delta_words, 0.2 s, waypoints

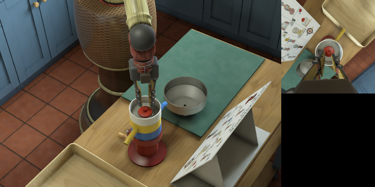R -31 1166 1114, 0 100 1, -99 0 -12, 24. Camera 1444, -3 71 70, 100 4 0

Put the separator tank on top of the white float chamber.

R right 14 up 20 away 34 tipaway 0 open 3
